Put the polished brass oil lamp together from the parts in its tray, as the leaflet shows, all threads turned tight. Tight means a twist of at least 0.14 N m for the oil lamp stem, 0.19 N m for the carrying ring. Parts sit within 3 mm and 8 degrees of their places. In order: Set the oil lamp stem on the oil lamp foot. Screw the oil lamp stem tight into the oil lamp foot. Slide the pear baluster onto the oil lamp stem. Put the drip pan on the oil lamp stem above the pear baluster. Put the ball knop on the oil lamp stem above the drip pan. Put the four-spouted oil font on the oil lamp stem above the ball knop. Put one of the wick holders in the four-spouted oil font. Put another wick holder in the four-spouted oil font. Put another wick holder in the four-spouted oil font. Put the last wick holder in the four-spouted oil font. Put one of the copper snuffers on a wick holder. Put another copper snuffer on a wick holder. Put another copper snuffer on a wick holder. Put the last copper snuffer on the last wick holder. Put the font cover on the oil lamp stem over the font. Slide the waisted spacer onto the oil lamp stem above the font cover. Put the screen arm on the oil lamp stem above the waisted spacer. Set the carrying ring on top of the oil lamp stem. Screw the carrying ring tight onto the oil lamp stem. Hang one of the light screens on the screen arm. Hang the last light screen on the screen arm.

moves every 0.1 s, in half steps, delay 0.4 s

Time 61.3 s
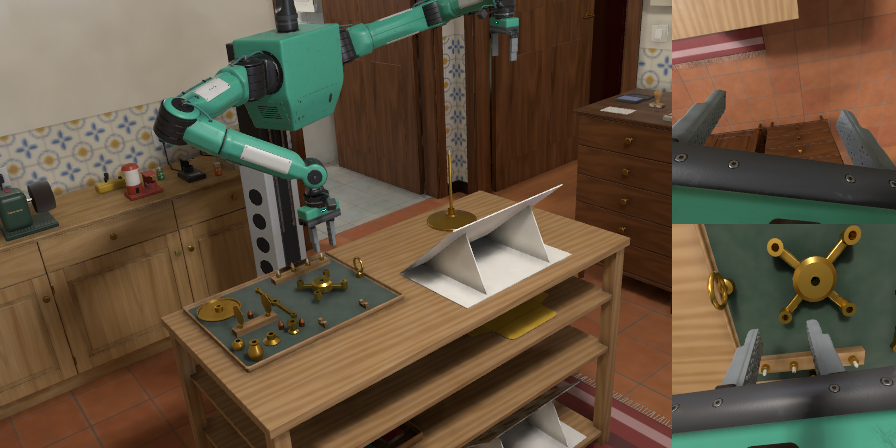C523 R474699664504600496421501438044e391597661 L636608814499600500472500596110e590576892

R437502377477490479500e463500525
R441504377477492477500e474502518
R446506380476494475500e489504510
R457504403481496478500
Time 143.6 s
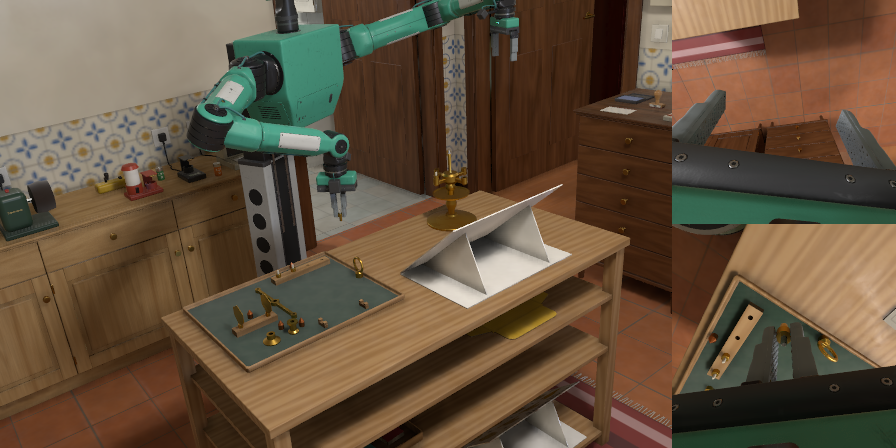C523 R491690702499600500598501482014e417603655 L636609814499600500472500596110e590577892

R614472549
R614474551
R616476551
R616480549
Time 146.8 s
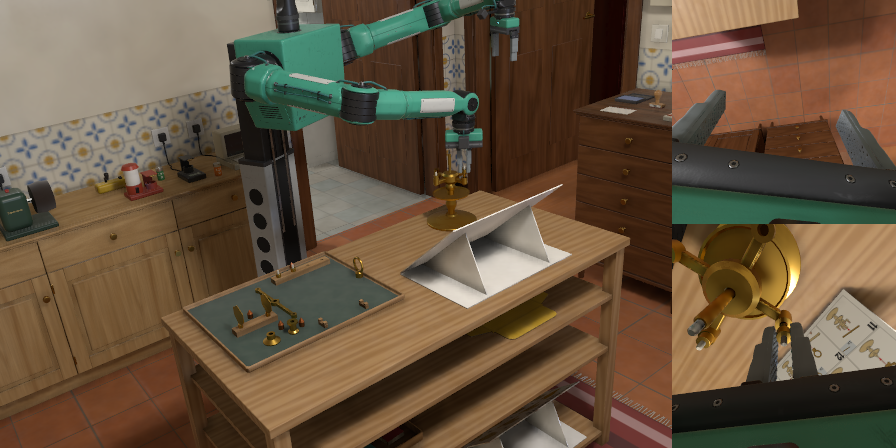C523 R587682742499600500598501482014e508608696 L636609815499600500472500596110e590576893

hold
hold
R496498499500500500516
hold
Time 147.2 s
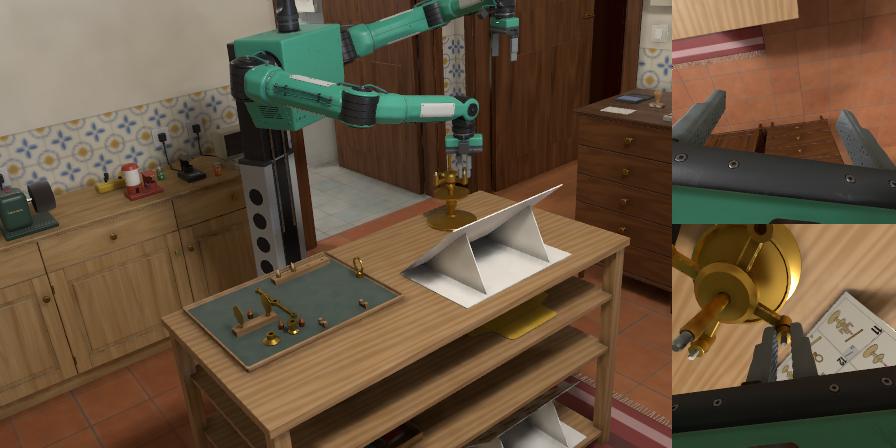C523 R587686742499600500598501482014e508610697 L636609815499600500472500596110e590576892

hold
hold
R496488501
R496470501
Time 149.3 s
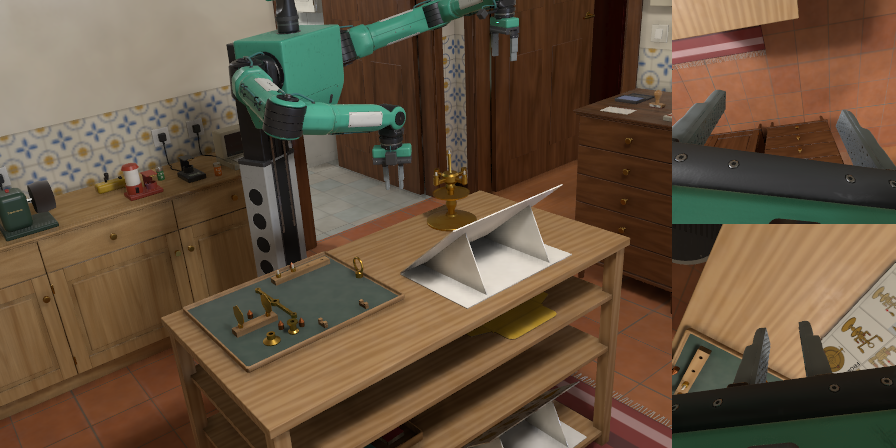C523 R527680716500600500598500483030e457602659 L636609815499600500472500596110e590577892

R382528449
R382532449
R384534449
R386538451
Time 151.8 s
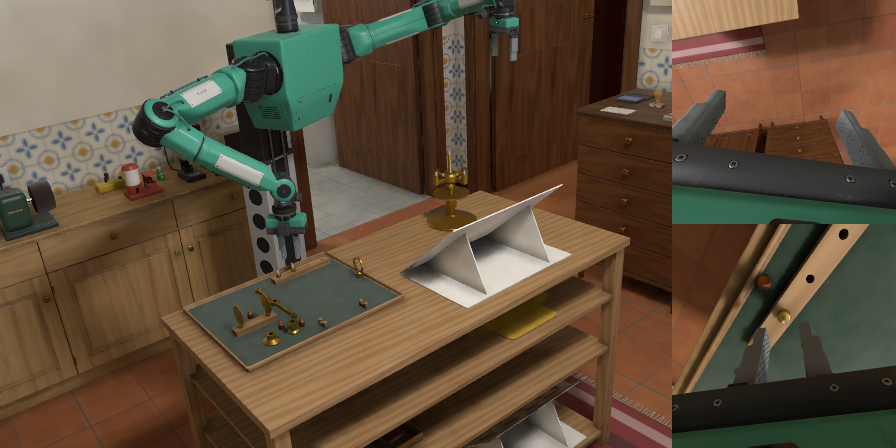C523 R450711682499600500598501483030e378599667 L636608814499600500472500596110e590577892

R498526500
hold
hold
R498498502
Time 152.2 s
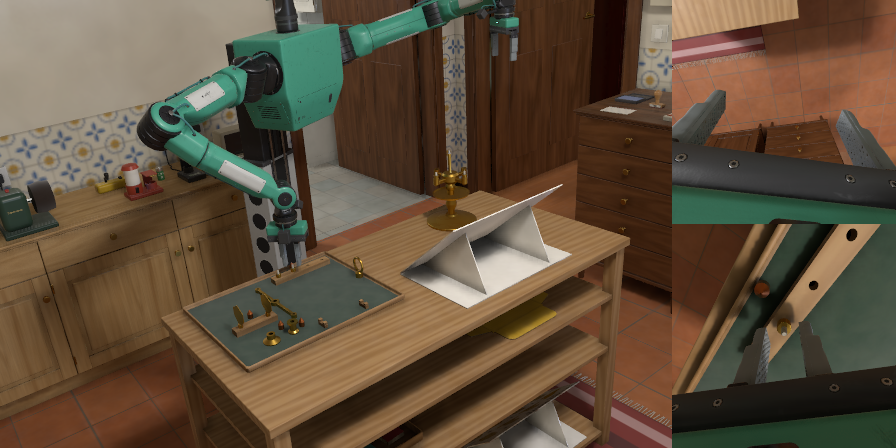C523 R450719682500600500598500482030e382602665 L636608814499600500472500596110e590577892

R498498502500500500470
hold
hold
hold
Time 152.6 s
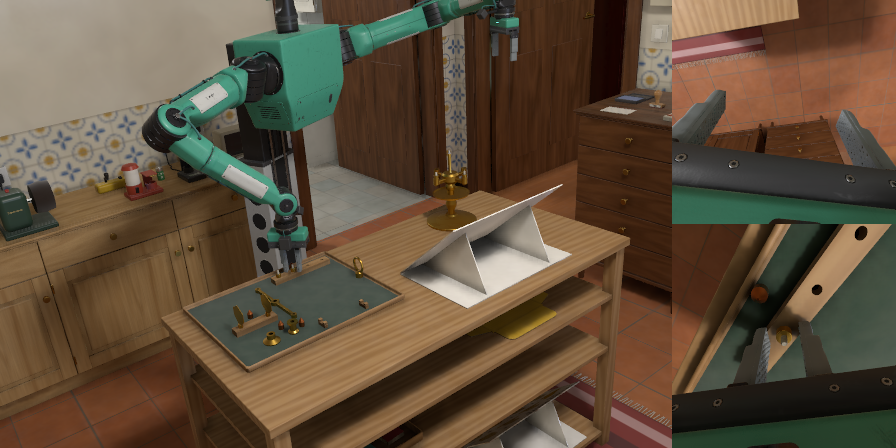C523 R450722682500600500598500482030e385602664 L636608814499600500472500596110e590577892

R500496502
R500478502
R500456502
R505438507
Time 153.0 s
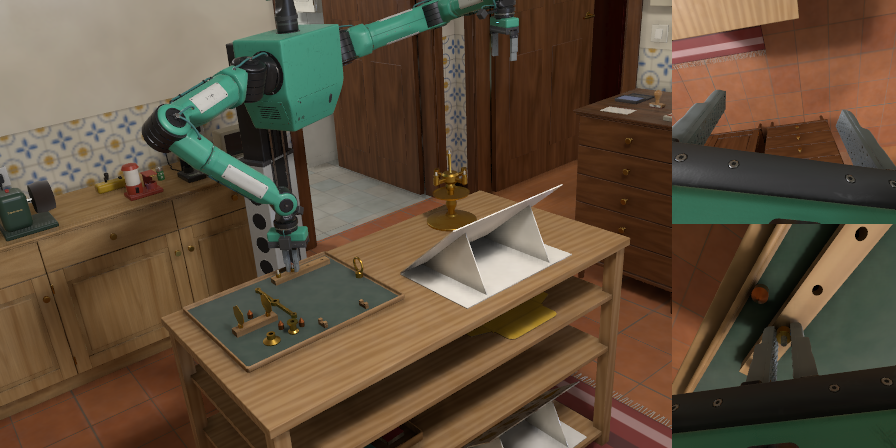C523 R450722682500600500598500482014e385603664 L636608814499600500472500596110e590577892

R514426514
R541416533
R567414552
R587424565
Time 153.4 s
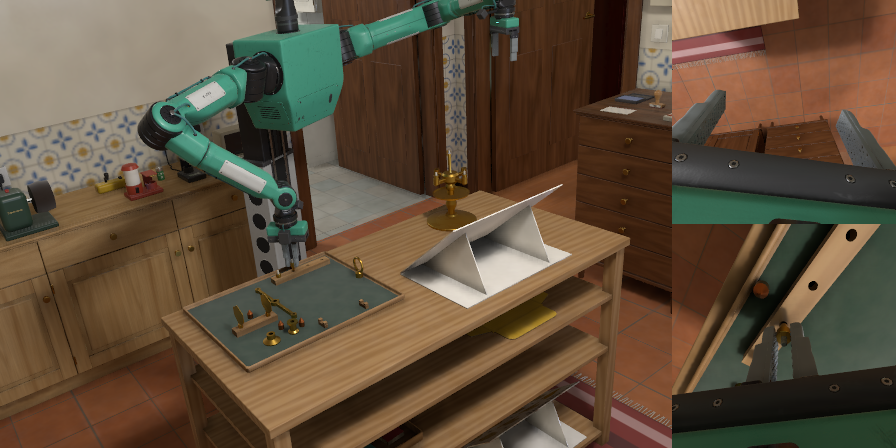C523 R450716682500600500598500482014e382601665 L636608814499600500472500596110e590577892

R598436570e603510454
R601448573e629512454
R603452577e646512460
R601458579e656508471
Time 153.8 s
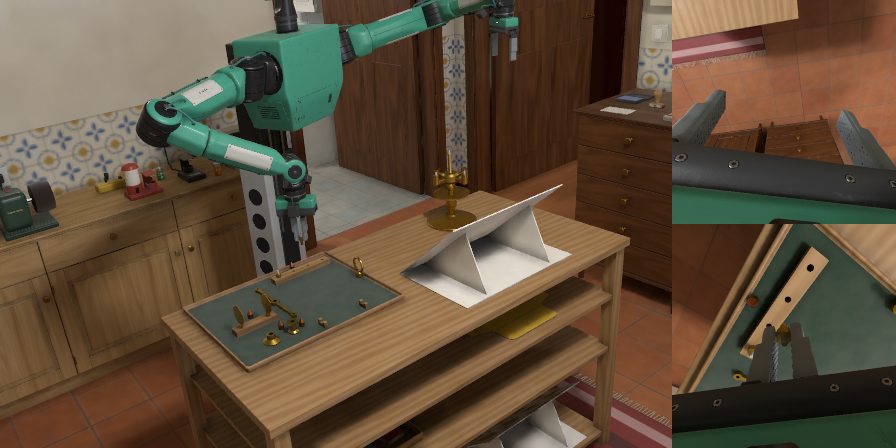C523 R461699690500600500598500482014e381599665 L636608815499600500472500596110e590577892

R603462579
R605466579
R608468580
R607470578e654502522
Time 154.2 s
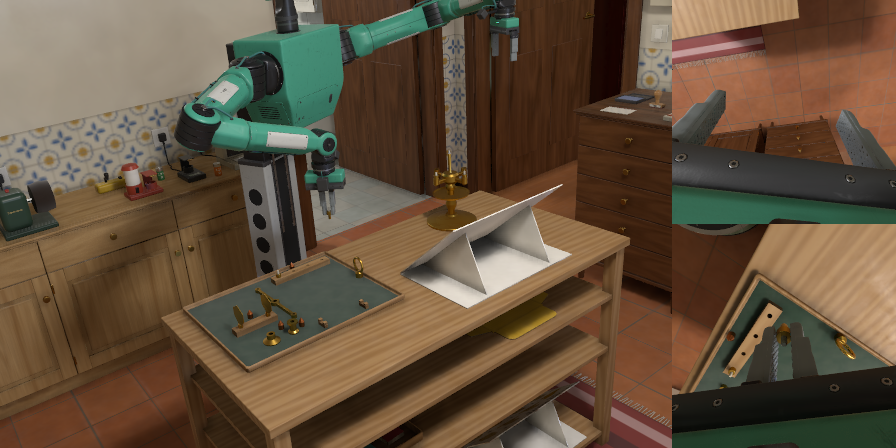C523 R483688705500600500598500482014e406602656 L636609814499600500472500596110e590577892

R607474578e650500534
R605476579e641500546
R605478579e632500555
R605480579e623502562
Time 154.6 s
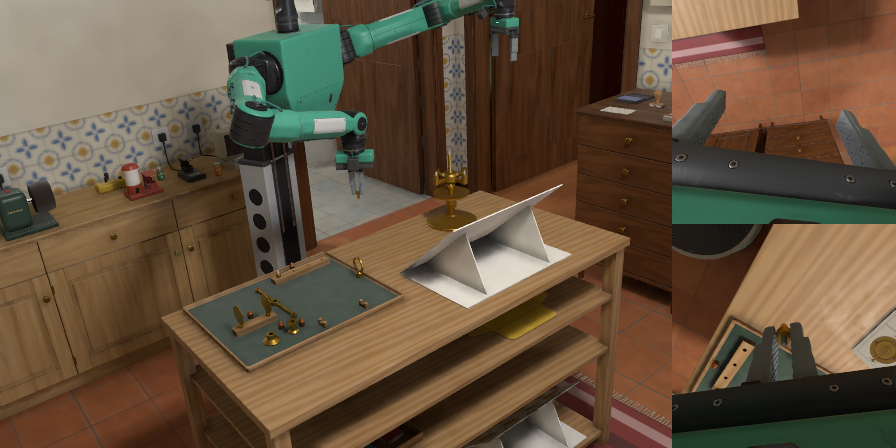C523 R506681722500600500598500482014e440603655 L636609815499600500472500596110e590577892

R605482579e614500567
R605484579
R607488576
R603494573
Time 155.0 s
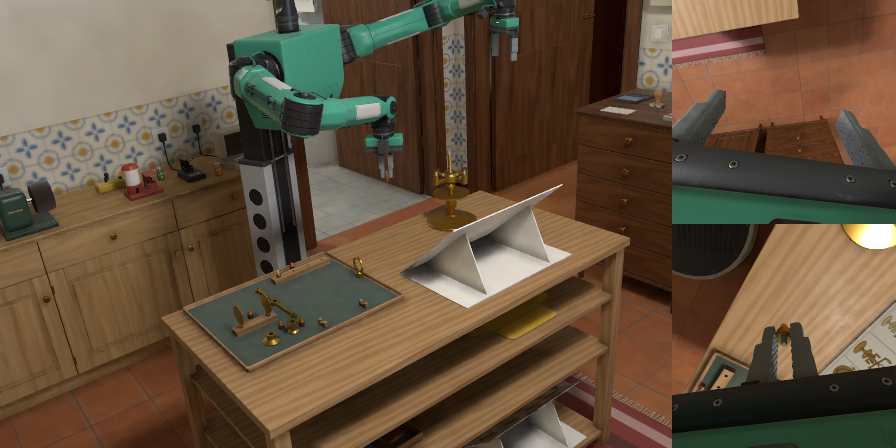C523 R529676739500600500598500482014e471603664 L636609815499600500472500596110e590577892

R594500568
R569506551
R547510532
R522506513
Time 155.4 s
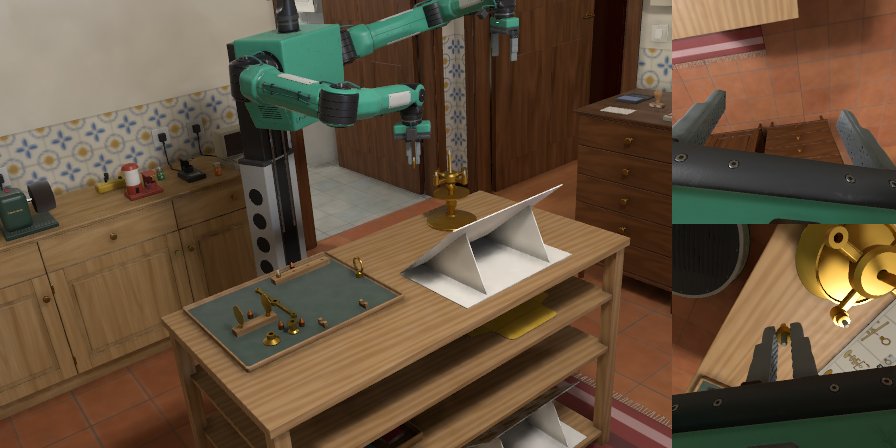C523 R552674756500600500598500482014e494603680 L636609815499600500472500596110e590577892

hold
hold
hold
hold
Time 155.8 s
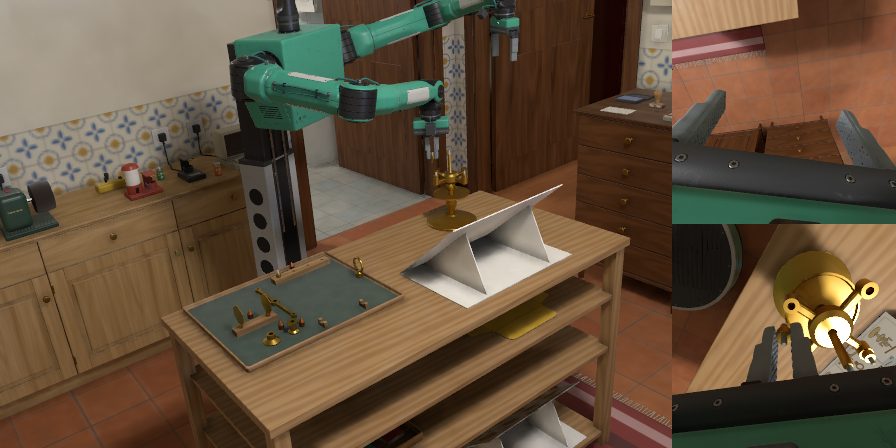C523 R566675766500600500598500482014e507605694 L636609815499600500472500596110e590577892

R498500500
R503504504
R509510509500498500500
R512518511500498502500
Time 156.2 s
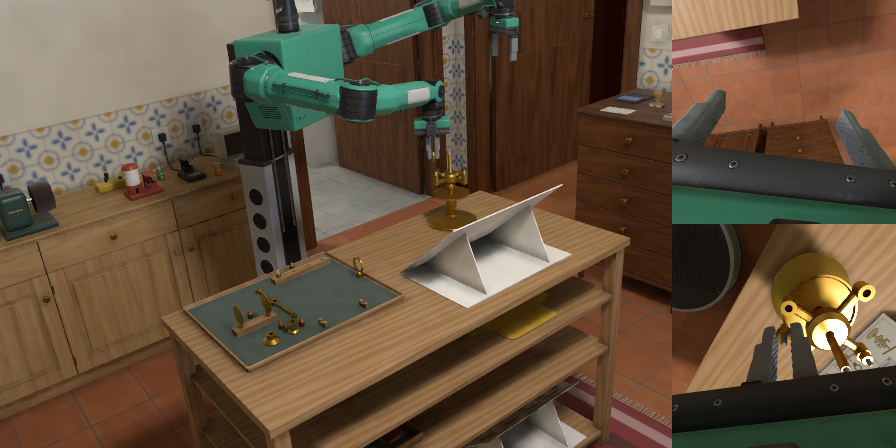C523 R567675766500600500598500482014e507605695 L636608815499600500472500596110e590577892

R507522507
R500522502
R496518499
R496514499
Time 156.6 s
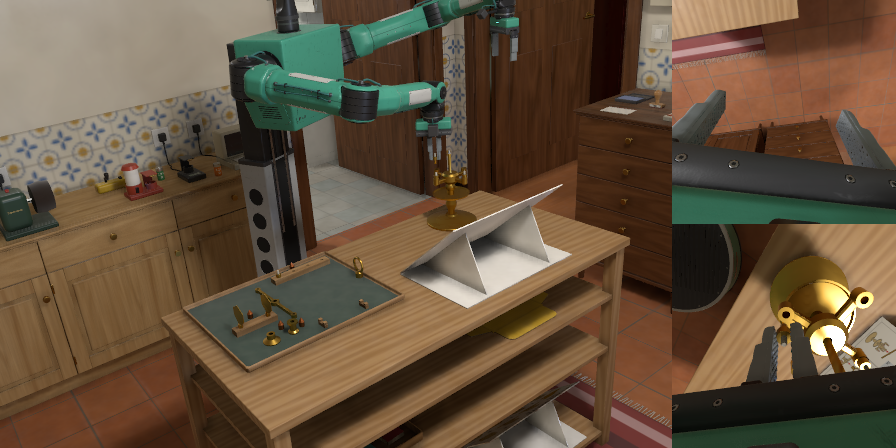C523 R568677767500600500598500482014e508606697 L636609815499600500472500596110e590577892

R498514498
R498514500
R498514500
R496510501
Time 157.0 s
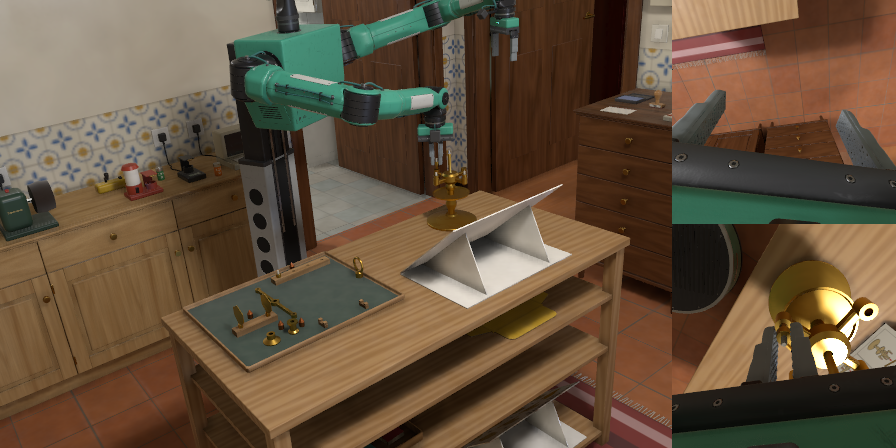C523 R569682768499600500598501483014e509609698 L636609815499600500472500596110e590577892

hold
hold
R498498498
hold
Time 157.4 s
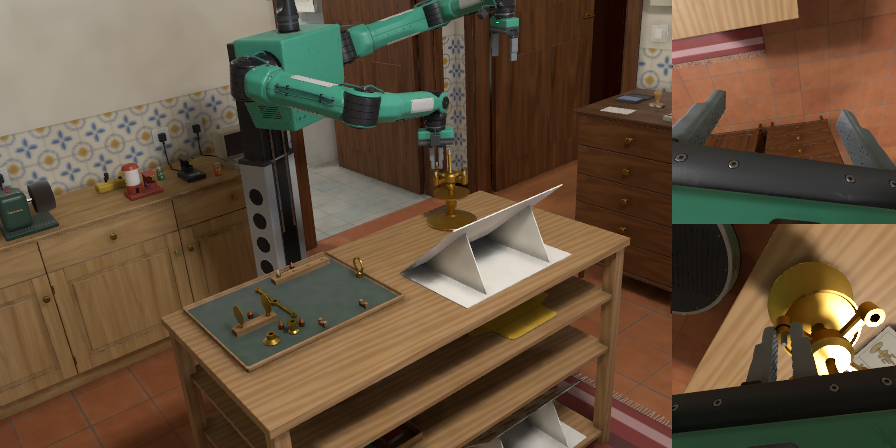C523 R569685768499600500598501483014e509611699 L636609815499600500472500596110e590577892

hold
hold
R494498499
hold
hold
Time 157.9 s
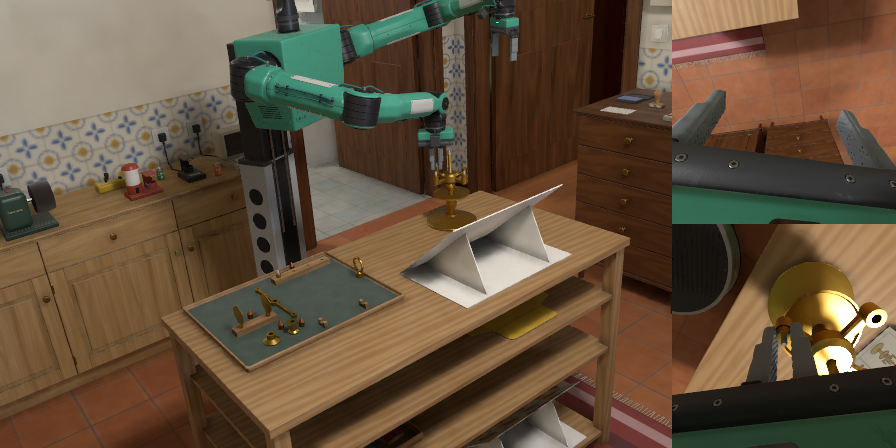C523 R569686768499600500598501483014e509611699 L636609815499600500472500596110e590577892

hold
R498500500500500500516
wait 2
R498498498
R496486499
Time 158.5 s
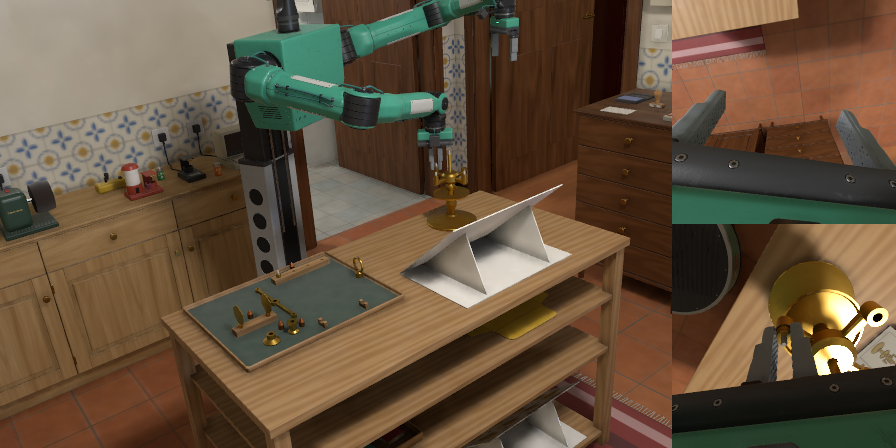C523 R569686768499600500598501483014e509611699 L636609815499600500472500596110e590577892

R496468499
R487458494
R472460484
R449468462
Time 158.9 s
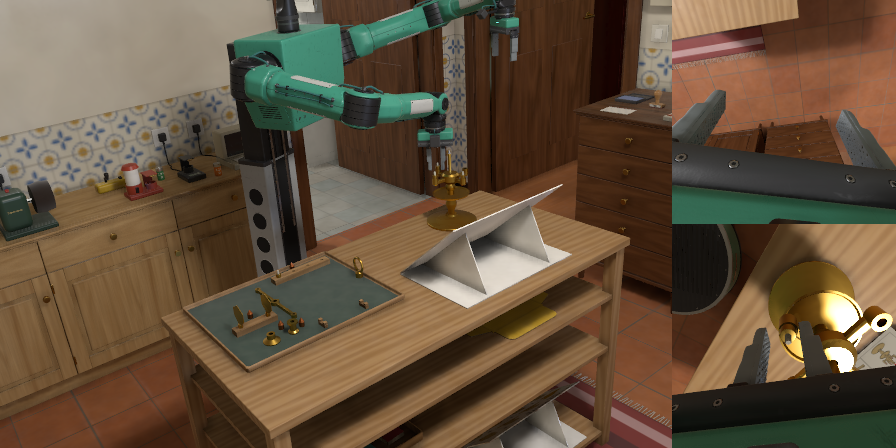C523 R569686768499600500598501483030e509611699 L636609815499600500472500596110e590577892

R420480442
R400492429
R389498422
R386504420
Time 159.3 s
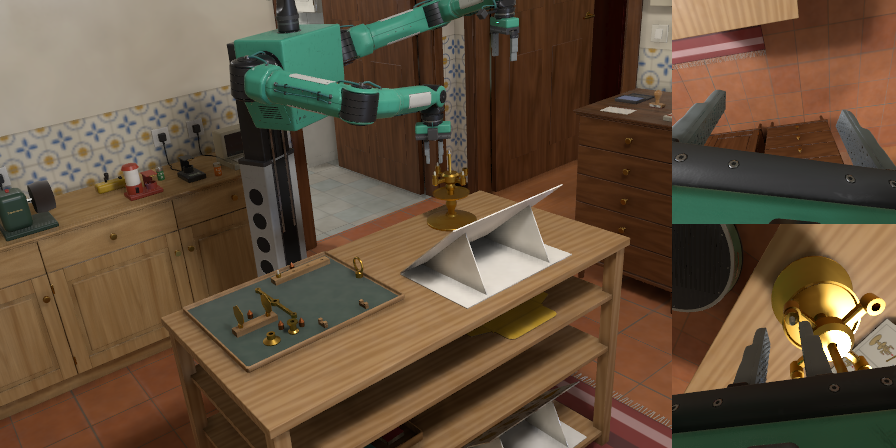C523 R566679766499600500598501483030e507607695 L636609815499600500472500596110e590577892

R386510420
R386514420e390494430
R386514420e380492435
R386514420e371494443
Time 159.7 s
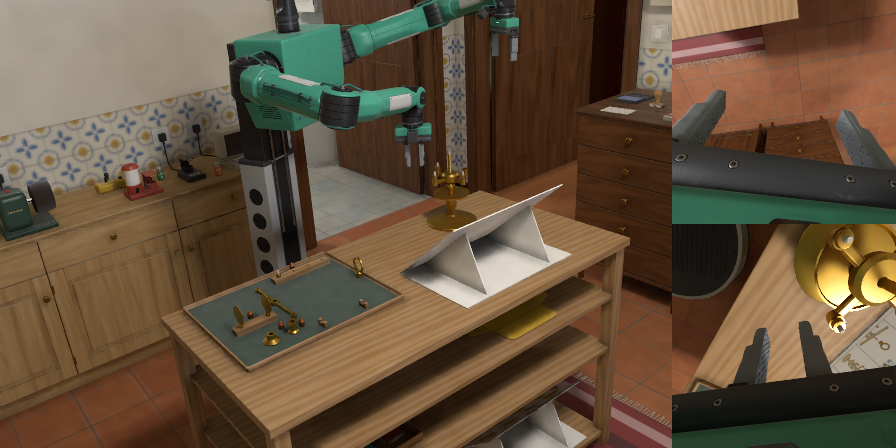C523 R547676752500600500598500483030e492605679 L636609815499600500472500596110e590577892

R386518420e364494452
R388520420
R388520420
R387522422
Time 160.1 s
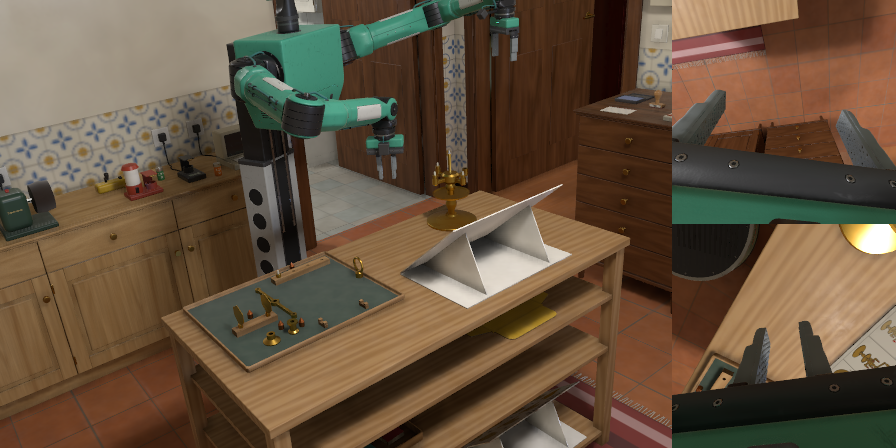C523 R524679735500600500598500483030e468604663 L636609815499600500472500596110e590577892

R389524422
R391526422
R391528422e344484527
R391530424e352480538
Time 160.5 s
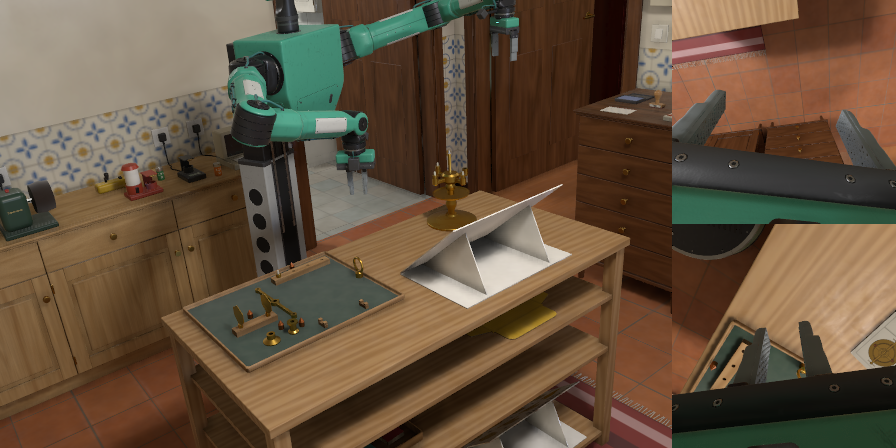C523 R500683718500600500598500483030e437603655 L636609815499600500472500596110e590577892

R391534424e361482549
R393538426
R395542425
R402552428500502498500
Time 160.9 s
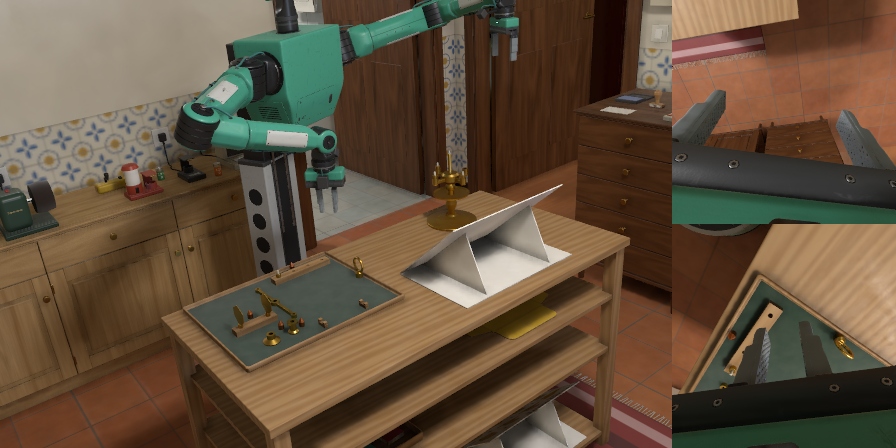C523 R477688702500600500599500483030e402601657 L636608815499600500472500596110e590577892

R413560437
R433562450498500500500
R462554473
R482538488
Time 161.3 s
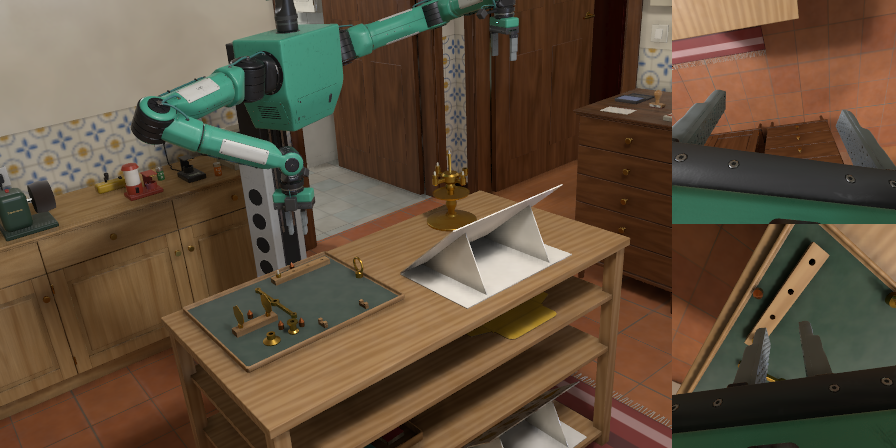C523 R454697685499600500599501483030e374597669 L636608815499600500472500596110e590577892

hold
hold
hold
hold
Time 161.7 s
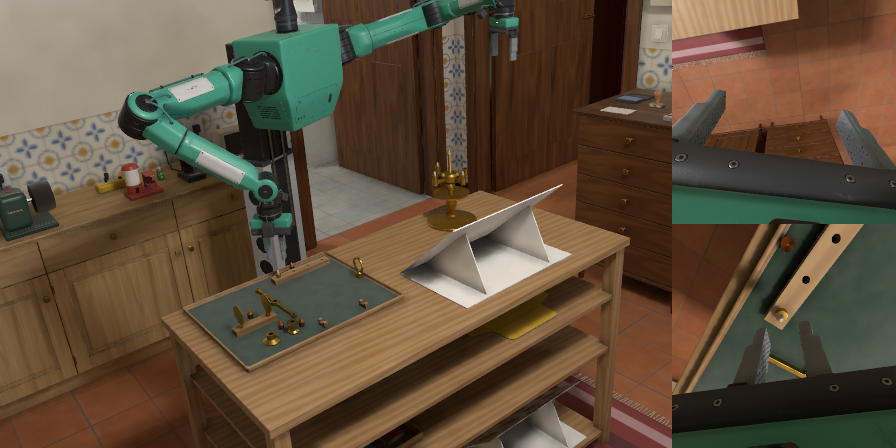C523 R440709675500600500598500483030e368595673 L636608814499600500472500596110e590577892

hold
hold
R502500502
hold
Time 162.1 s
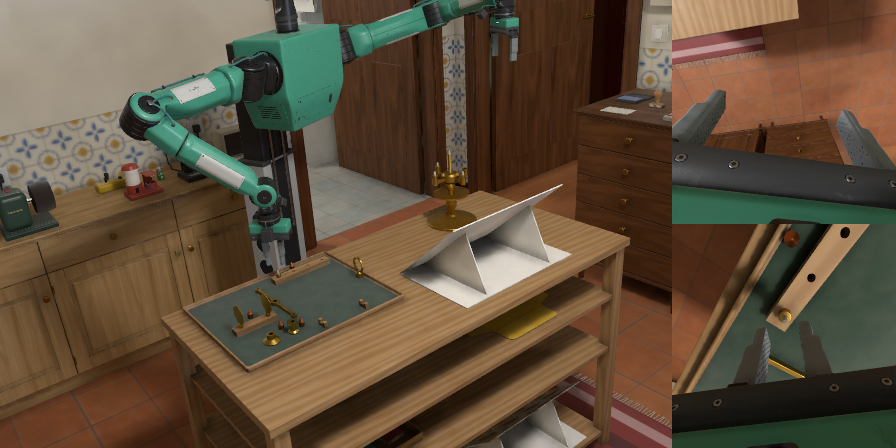C523 R439711674500600500598500482030e369595673 L636608814499600500472500596110e590577892

R500498502
hold
hold
R498520502
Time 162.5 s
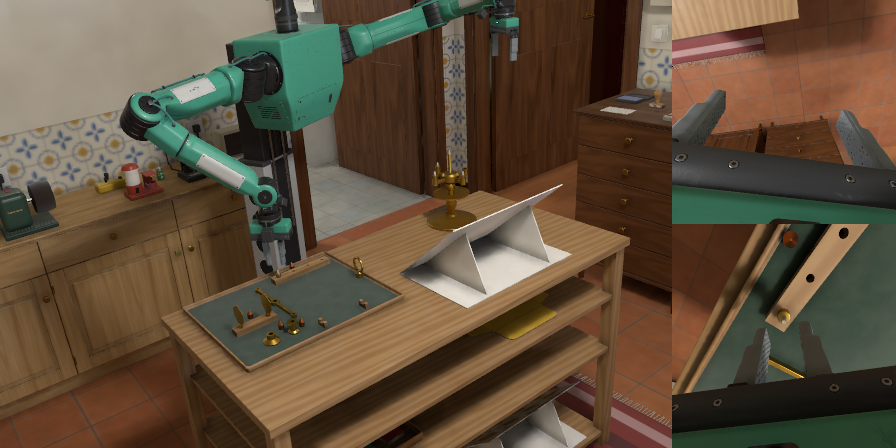C523 R440712674500600500598500483030e369595673 L636608814499600500472500596110e590577892

R499542504
R498550502
R498542502
R498526502
hold
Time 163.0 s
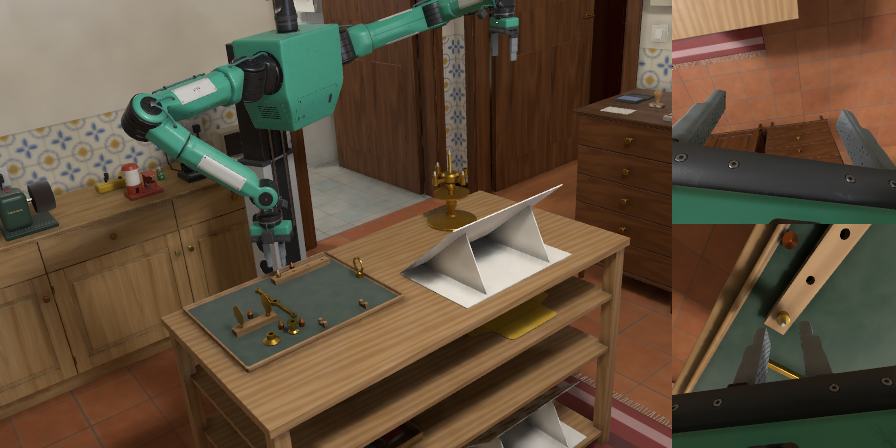C523 R439714675500600500598500483030e370596672 L636608815499600500472500596110e590577892

hold
hold
hold
hold
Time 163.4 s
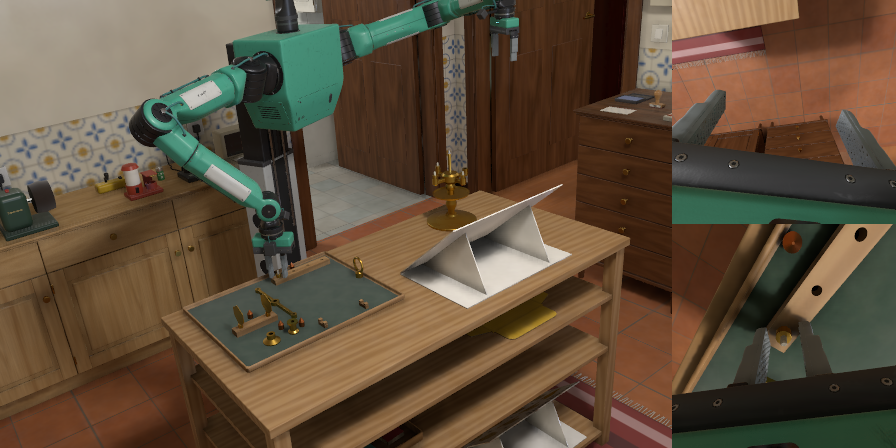C523 R440722675500600500598500482030e376599668 L636608814499600500472500596110e590577892

R498498500500502500470
hold
hold
hold
R500488502
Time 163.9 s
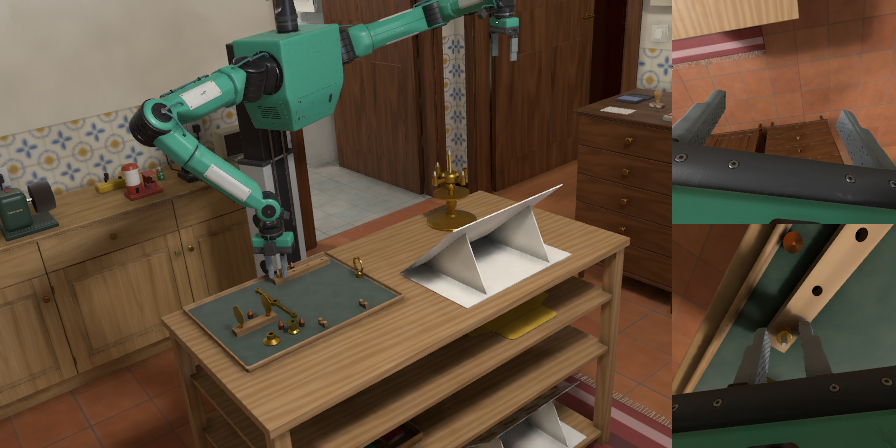C523 R439722675500600500598500482030e376599668 L636608814499600500472500596110e590577892

R500468502
R498450502
R498444502
R498440502
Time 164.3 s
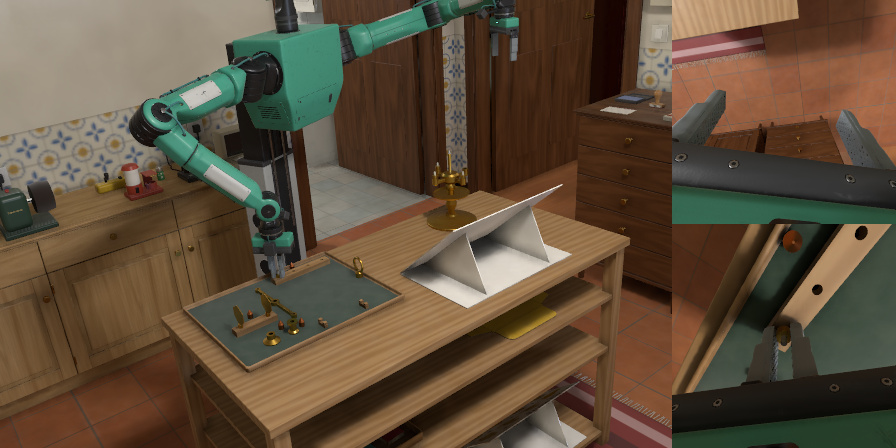C523 R439722675500600500598500482014e376599668 L636608814499600500472500596110e590577892

R500434502
R504418503
R511396505e452490537
R519378510
